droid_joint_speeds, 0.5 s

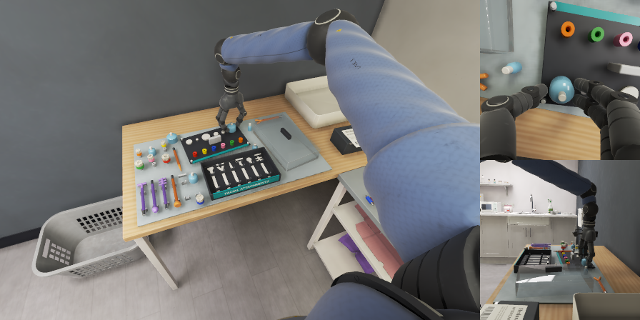R joints 93 27 -119 57 -68 19 25, 977 -339 53, -2 2 -100, -13 99 3, 43, tips 0 -32 177, 15 33 178, -15 33 178. Torso joints 701. Camera 133 -36 757, 63 -26 -73, -38 -93 0

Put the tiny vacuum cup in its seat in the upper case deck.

[0.08, 0.02, 0.02, 0.05, -0.07, 0.01, 0.00, 0.71, 0.000, 0.000, 0.000, 0.000, 0.000, 0.000, 0.000, -0.002, 0.000, 0.000]
